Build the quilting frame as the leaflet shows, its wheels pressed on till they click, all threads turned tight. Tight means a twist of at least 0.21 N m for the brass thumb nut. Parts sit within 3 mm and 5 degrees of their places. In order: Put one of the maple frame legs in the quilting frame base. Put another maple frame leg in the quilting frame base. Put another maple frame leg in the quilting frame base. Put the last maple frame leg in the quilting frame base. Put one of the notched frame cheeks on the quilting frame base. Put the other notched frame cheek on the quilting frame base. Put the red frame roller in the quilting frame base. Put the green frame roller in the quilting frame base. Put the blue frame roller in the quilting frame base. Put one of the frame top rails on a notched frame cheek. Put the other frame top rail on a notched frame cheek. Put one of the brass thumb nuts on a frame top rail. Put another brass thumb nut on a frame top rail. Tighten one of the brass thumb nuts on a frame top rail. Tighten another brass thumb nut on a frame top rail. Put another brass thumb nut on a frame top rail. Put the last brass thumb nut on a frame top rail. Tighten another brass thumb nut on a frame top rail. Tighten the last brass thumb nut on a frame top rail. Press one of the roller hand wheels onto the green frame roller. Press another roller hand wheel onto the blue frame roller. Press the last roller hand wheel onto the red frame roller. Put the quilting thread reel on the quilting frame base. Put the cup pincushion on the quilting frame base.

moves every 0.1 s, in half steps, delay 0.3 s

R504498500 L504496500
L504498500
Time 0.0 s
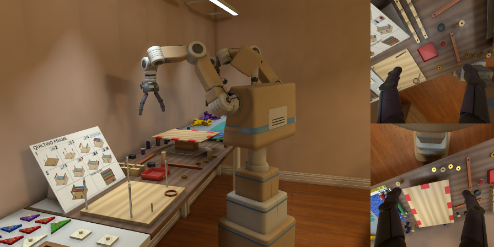C510 R543554697500600500429500429126t500426646i500574647e600486712 L456555631500600500571500571126t500575646i500426647e514484632

hold
R503500501e493494508 Le494494510
Re490488516 L502498499e494488514
Re489484519 Le493484517
R504500500e489484519 Le492486520
Re487480520 Le493482521
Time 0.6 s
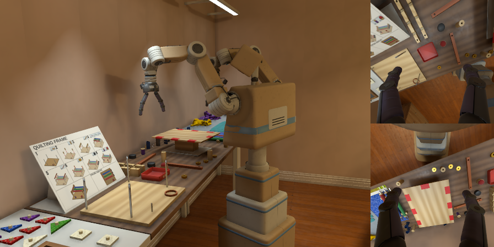C510 R543555697500600500429500429126t500426646i500574647e600486712 L456555631500600500571500571126t500575646i500426647e514484633

Re485478520 Le491480522
Re484478521 Le490478520
Re483478519 Le490478520
Re484478517 Le490478520
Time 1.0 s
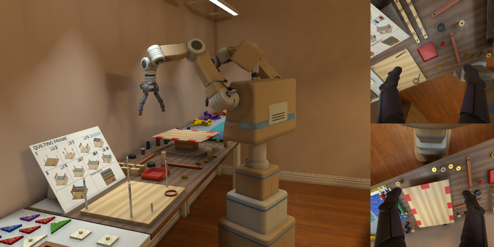C510 R543555697500600500429500429126t500426646i500574647e598482716 L456555631500600500571500571126t500575646i500426647e513480637

Re485478516 Le487478520
Re485478514 Le486478518
Re485478514 Le487478515
Re484480512 Le487478515
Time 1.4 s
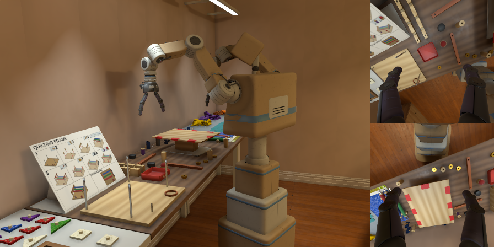C510 R543555697500600500429500429126t500426646i500574647e595477720 L456555631500600500571500571126t500575646i500426647e512475641

Re484480512 L504496500e486478513
R504496498e485480510 Le486480513
Re487484506 Le487486511
Re491490504 L504496500e490490507
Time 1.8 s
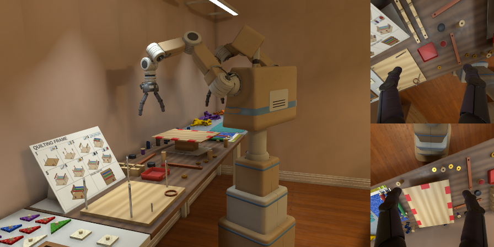C510 R543555697500600500429500429126t500426646i500574647e592472723 L456555631501600500571500571126t500575646i500426647e510470644

Re493492503 Le493492503
R504496500
R504496500
hold
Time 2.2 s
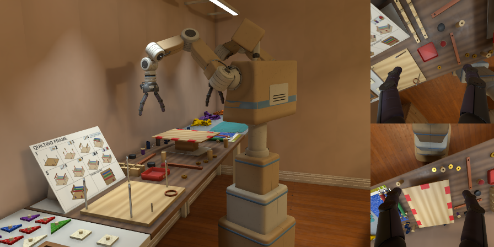C510 R543555697500600500429500429126t500426646i500574647e590468725 L456555631501600500571500571126t500575646i500426647e507467647

hold
R507506510500496500500t500502500i500498500 L505508511500496500500t500498500i500503500
R513520523500492500500t500512500i500488500 L507524523500490500500t500488500i500512500
R519538540500486500500 L509544542500482500500t500488500i500512500
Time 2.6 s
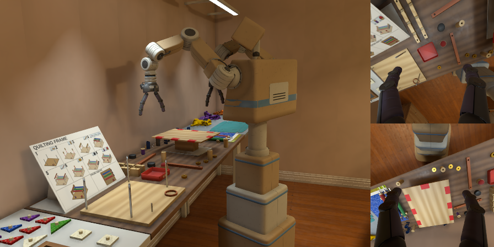C510 R543555697500600500429500429126t500426646i500574647e589468725 L456555631500600500571500571126t500575646i500426647e507466647

R524554555501478502500t500511500i500489500 L512562557501474502500t500489500i500511500
R530568566501472502500t500507499i500490499 L515578568501468502500t500493500i500511500
R536576574500470500500t500506500i500489500 L517588576501466502500t500494500i500511500
R538582579500468500500t500505500i500489500 L517594581501464502500t500495500i500511500e493554537
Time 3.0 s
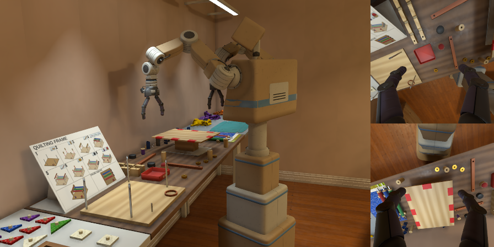C510 R545561703500600500435500424109t500437646i500563647e590469729 L457562638501600500564499577109t500563646i500437647e507469650

R537582580500468500500t500506500i500488500 L515594582501464502500t500495500i500511500
R537584580500468500500t500507500i500489500e512542552 L515594582501462502500t500493500i500511500
R537584580501468502500t500508500i500489500e515546550 L515594582501462502500t500492500i500511500
R535580581501468502500t500508500i500488500e520564559 L514592580501464502500t500492500i500511500e496580529
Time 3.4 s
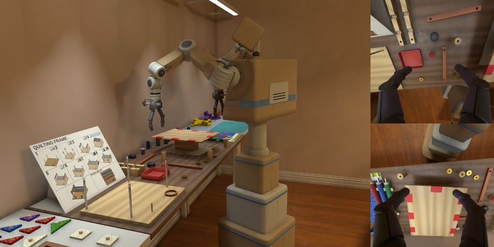C510 R551578719500600500454500411090t500444646i500551647e592477742 L459582654500600500543500590089t500556646i500450647e506479658

R537582580501468502500t500508500i500488500e529586568 L515590577501464502500t500492500i500512500e501592529
R537582580501468502500t500508500i500489500e537596567 L513578569501468502500t500492500i500511500e502584521
R534578575503470501500t500508500i500495500e540592554 L512562557502476504500t500492500i500505500e499570512
R528564562503476501500t500511500i500496500e533572535 L508540536504484503500t500489500i500505500e498550505
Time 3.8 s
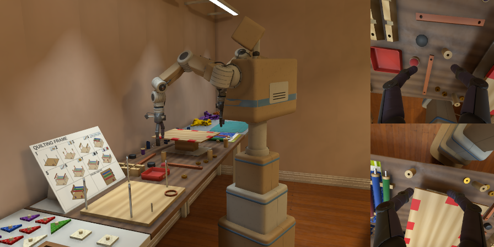C510 R558596736500600499475499403067t500454646i500537647e595487753 L462602671500600499517501599068t500547646i500462647e505493664

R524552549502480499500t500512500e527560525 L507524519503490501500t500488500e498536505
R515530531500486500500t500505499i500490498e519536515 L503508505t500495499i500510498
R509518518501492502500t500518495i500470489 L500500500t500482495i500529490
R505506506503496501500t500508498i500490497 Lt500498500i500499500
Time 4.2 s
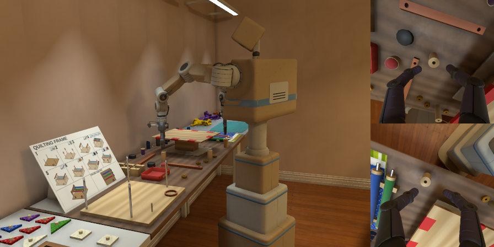C510 R564611751500600500495500400048t500465646i500530647e603505765 L464614681500600500501500600048t500536647i500470647e506507668

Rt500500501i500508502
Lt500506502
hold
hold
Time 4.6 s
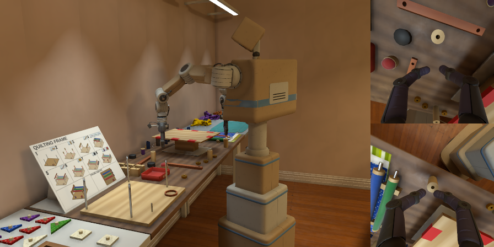C510 R566615755500600500500500400016t500479643i500511642e606510768 L464615682500600500500500600023t500524645i500484644e506509668

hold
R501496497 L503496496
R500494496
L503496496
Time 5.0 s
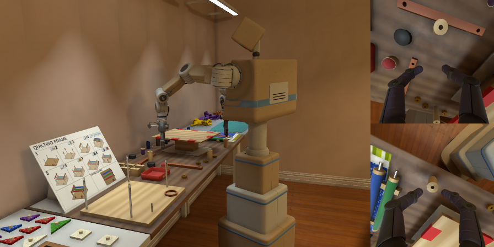C510 R566615755500600500500500400039t500472646i500527647e606510767 L464615682500600500500500600039t500528646i500472647e506509668

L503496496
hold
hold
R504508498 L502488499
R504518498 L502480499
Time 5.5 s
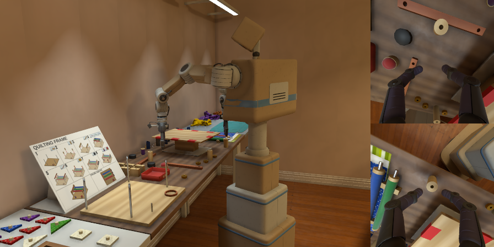C510 R566615754500600500500500400039t500472646i500528647e606509767 L464615682500600500500500600039t500528646i500472647e506509668

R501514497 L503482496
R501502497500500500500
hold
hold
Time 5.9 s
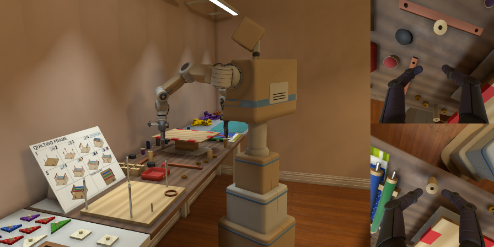C510 R566617754500600500500500400039t500472646i500528647e605511767 L464613682499600500500500600039t500528646i500472647e507508668

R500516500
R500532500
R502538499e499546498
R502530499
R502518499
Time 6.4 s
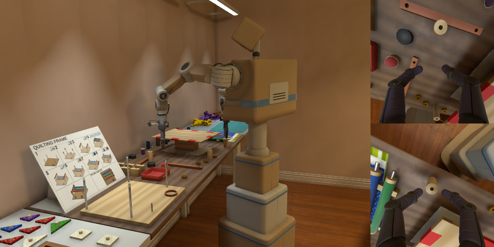C510 R566619754500600500500500400039t500472646i500528647e605512767 L464612682500600500500500600039t500528646i500472647e507507668

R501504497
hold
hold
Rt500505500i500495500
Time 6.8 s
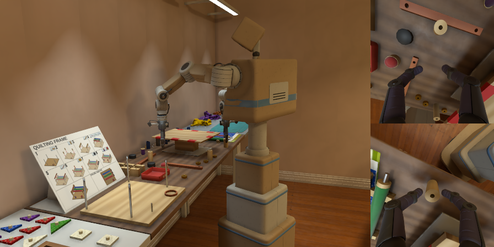C510 R566626755500600500500500400039t500472646i500528647e605519767 L464612682500600500500500600039t500528646i500472647e507507668

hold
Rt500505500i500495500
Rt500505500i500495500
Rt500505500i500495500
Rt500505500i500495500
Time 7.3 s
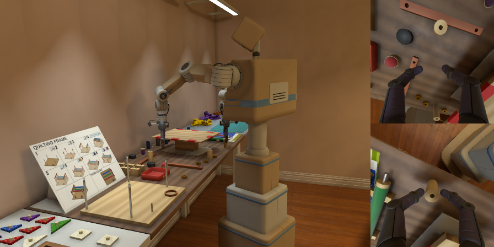C510 R566626754500600500500500400031t500476646i500524647e605519767 L464612682500600500500500600039t500528646i500472647e507507668

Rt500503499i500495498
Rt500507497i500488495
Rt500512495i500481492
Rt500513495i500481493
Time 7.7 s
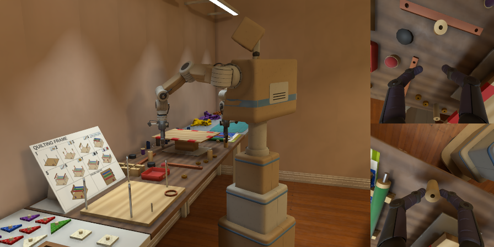C510 R566626754500600500500500400026t500479647i500522647e605519767 L464612682500600500500500600039t500528646i500472647e507507668

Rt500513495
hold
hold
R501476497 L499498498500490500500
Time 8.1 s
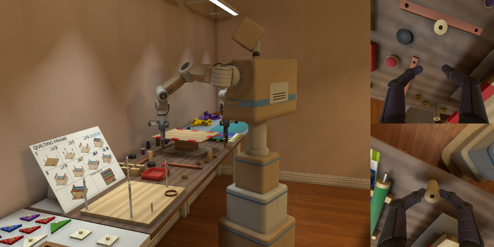C510 R566626754500600500500500400023t500480646i500520646e605519767 L464612682500600500500500600039t500528646i500472647e507507668

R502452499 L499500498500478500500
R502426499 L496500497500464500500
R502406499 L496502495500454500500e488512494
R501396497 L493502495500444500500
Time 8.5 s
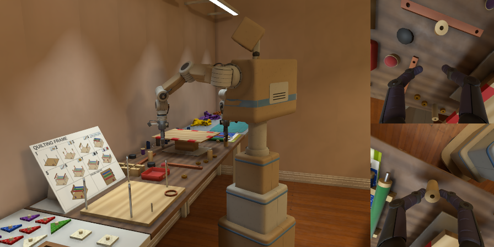C510 R566623754500600500500500400023t500480646i500520646e605518767 L464612682500600500495500600039t500528646i500472647e507507668

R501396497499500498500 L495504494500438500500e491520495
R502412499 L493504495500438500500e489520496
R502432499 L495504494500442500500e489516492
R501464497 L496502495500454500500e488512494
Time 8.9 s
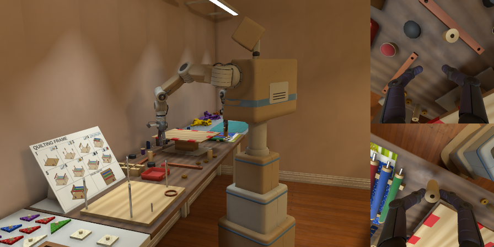C510 R566604754499600500500500400023t500480645i500520646e609506769 L462613681500600500461500592039t500528646i500472647e505508667

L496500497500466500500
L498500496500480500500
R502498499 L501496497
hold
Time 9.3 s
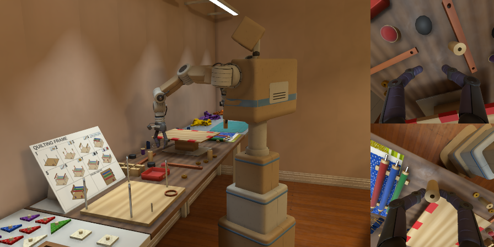C510 R566593755500600500500500400023t500480645i500520646e611497769 L461615681500600499430501571039t500528646i500472647e504510667

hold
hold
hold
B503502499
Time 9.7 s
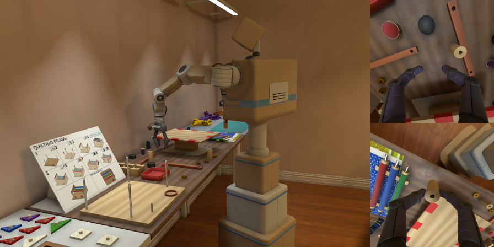C510 R566593755500600500500500400023t500480645i500520646e611497768 L461615681500600499426501567039t500528646i500472647e503511666

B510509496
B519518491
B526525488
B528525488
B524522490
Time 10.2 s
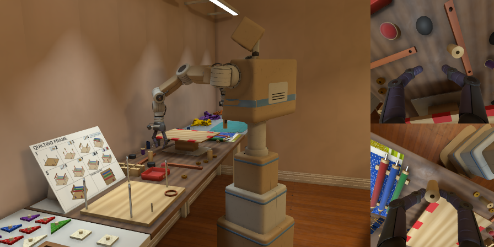C510 R564593755500600500500500400023t500480645i500520646e610498769 L458614682500600499426500568039t500528646i500472647e501511667

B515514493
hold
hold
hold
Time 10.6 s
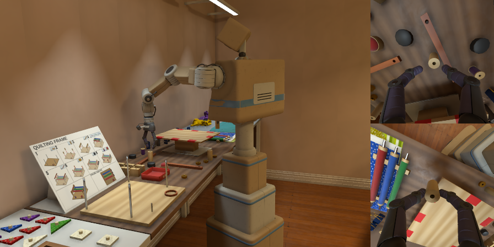C510 R551593757501600500496500400023t500480645i500520646e599498769 L443615687501600499429501570039t500528646i500472647e487511671

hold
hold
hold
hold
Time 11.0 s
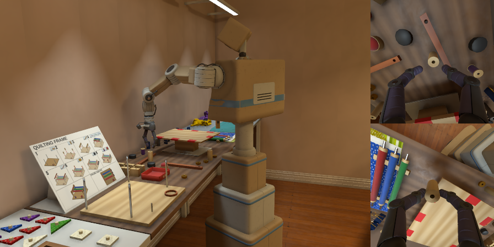C510 R552593757500600500496500400023t500480645i500520646e598497769 L444614687500600499429500570039t500528646i500472647e486510672

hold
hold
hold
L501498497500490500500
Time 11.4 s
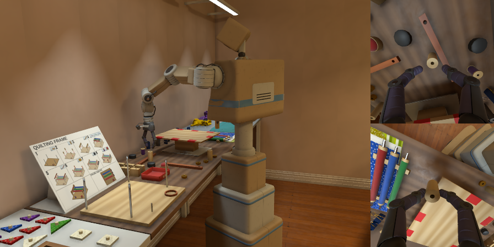C510 R552593757500600500496500400023t500480645i500520646e598498769 L443615687500600499429501570039t500528646i500472647e486511671

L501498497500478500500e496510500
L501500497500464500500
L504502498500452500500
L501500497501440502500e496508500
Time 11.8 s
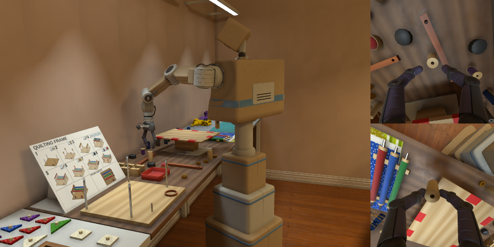C510 R552593757500600500496500400023t500480645i500520646e598497769 L443615687500600499426501567039t500528646i500472647e486511671

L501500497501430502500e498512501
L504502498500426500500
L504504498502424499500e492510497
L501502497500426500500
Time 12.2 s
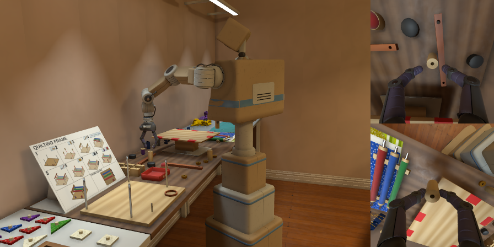C510 R552593757500600500496500400023t500480645i500520646e598497769 L443615687500600499406500535039t500528646i500472647e486511671

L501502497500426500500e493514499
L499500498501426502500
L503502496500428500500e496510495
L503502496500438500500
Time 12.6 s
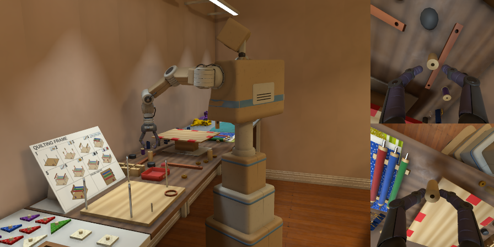C510 R552593757500600500496500400023t500480645i500520646e598498769 L443617687500600500402500482039t500528646i500472647e485512671

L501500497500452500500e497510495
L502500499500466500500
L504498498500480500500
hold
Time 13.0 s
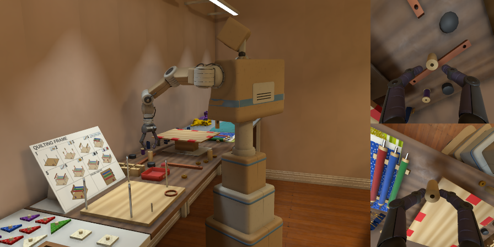C510 R552593757500600500496500400023t500480645i500520646e598497769 L443618687500600500421500439039t500528646i500472647e485513671

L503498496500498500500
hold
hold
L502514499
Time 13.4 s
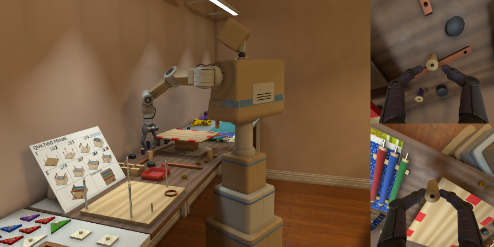C510 R552593757500600500496500400023t500480645i500520646e598497769 L443618687500600500429500429039t500528646i500472647e485514671

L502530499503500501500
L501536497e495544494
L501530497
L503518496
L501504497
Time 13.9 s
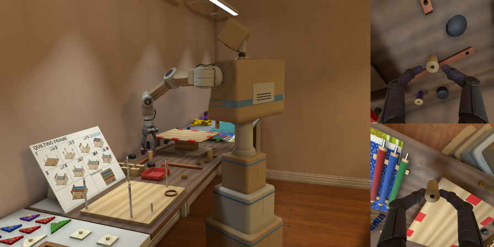C510 R552593757500600500496500400023t500480645i500520646e598498769 L443621687500600500429500429039t500528646i500472647e485516671

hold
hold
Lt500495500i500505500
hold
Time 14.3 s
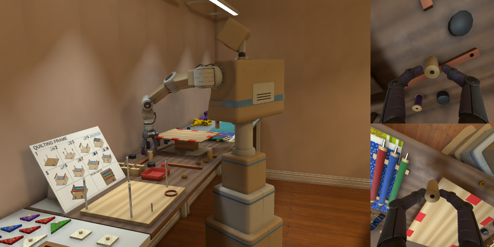C510 R552593757500600500496500400023t500480645i500520646e598497769 L443626687500600501429500429039t500528646i500472647e484521670

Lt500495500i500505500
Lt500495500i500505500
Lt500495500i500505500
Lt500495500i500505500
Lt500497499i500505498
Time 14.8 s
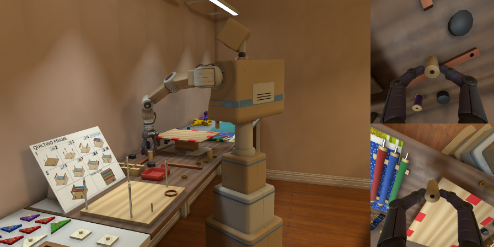C510 R552593757500600500496500400023t500480645i500520646e598497769 L443626687500600501429500429030t500523646i500477647e484521670

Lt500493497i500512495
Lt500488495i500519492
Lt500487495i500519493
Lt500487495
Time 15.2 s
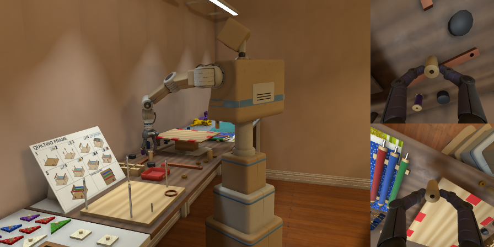C510 R552593757500600500496500400023t500480645i500520646e598497769 L443626687500600501429500429025t500521646i500479647e484521670

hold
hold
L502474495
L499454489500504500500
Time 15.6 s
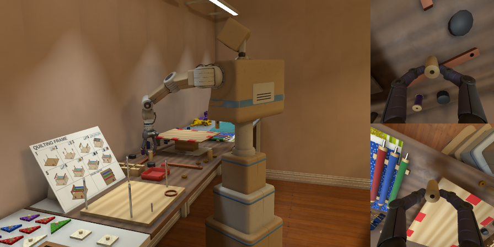C510 R552593757500600500496500400023t500480645i500520646e598497769 L443626687500600501429500429023t500520646i500480646e484521670

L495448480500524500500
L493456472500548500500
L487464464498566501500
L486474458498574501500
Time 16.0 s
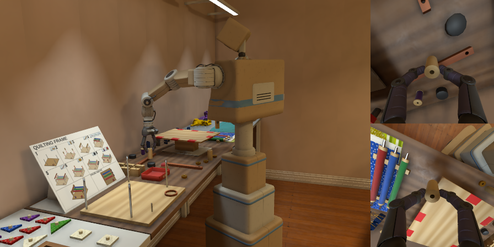C510 R552593757500600500496500400023t500480645i500520646e598497769 L443620686500600501428500431023t500520645i500480646e486518671

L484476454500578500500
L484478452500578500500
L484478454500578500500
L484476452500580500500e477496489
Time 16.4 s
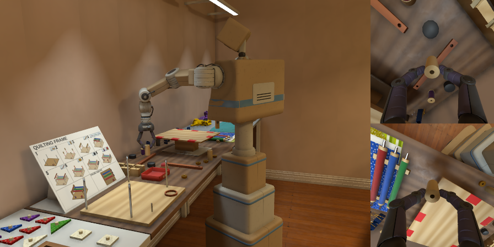C510 R552593757500600500496500400023t500480645i500520646e598498769 L440614679499600501404499472023t500520645i500480646e487515672

L484476452500580500500e473488486
L483478455498578501500e475482485
L483478455498578501500e475486485
L484478454500578500500e474488484
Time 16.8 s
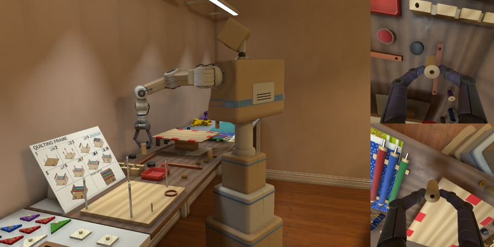C510 R552593757500600500496500400023t500480645i500520646e598497769 L436609670500600501404500528023t500520645i500480646e485515671

L484476452500578500500e473484482
L484476452500580500500e473486482
L484476452500580500500e473484480
L484478454500580500500e473486477
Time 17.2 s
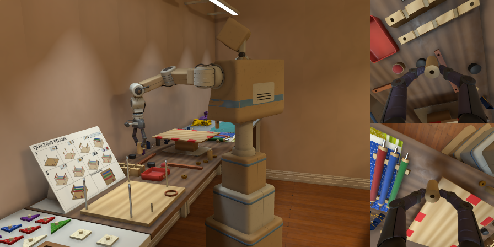C510 R552593757500600500496500400023t500480645i500520646e598498769 L432605661500600501433499574023t500520645i500480646e480512668

L483478455500580500500e472480474
L484478452500580500500e475486476
L483474455500580500500e474488473
L484476454500580500500e476484474
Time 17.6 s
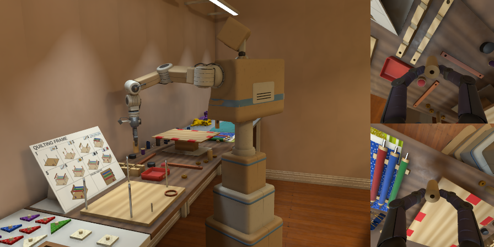C510 R552593757500600500496500400023t500480645i500520646e598497769 L428601651501600501484499599023t500520645i500480646e475508664

L483476455500578500500e475484472
L484478454500578500500e474488468
L484476454500580500500e476484469
L485478456500580500500e478484468
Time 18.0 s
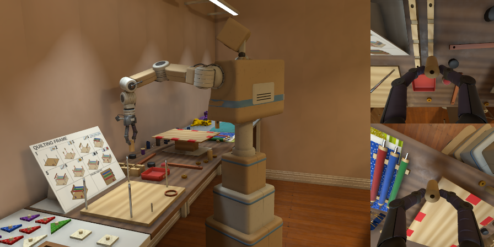C510 R552593757500600500496500400023t500480645i500520646e598498769 L424597642501600501539499592023t500520645i500480646e470505658

L484476454499580498500e477488467
L484476454500580500500e480486468
L484478454500578500500e478488464
L484478454500578500500e481486465
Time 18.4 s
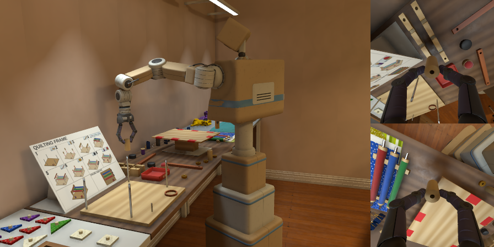C510 R552593757500600500496500400023t500480645i500520646e598498769 L420593632501600500583499556023t500520645i500480646e466501652

L485476456500578500500e483494468
L485476456500580500500e483500470
L487478460499574498500e484496468
L489480463500566500500e486496471
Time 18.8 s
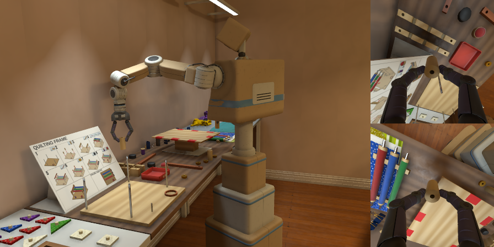C510 R552593757500600500496500400023t500480645i500520646e598497769 L417589623502600500600498503023t500520645i500480646e461498645

L492482470500554500500e489500477
L494486478500538500500
L499492489498518501500
L503496496500506500500
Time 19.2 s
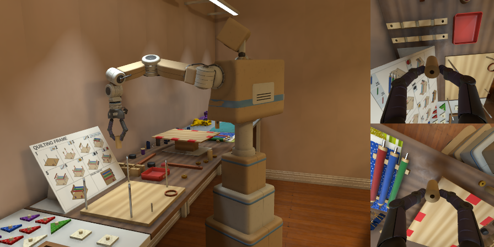C510 R551593757500600500496500400023t500480645i500520646e598498769 L413585615502600499589498454023t500520645i500480646e458497639

L504496500
hold
hold
hold
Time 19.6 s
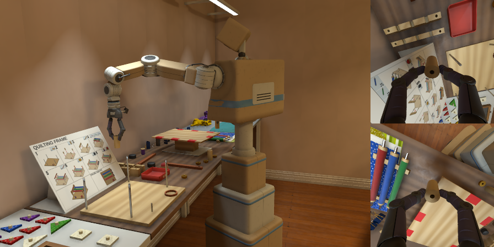C510 R552593757500600500496500400023t500480645i500520646e598498769 L412584613502600498582498443023t500520645i500480646e457498637

L505496502
hold
L505496502
hold
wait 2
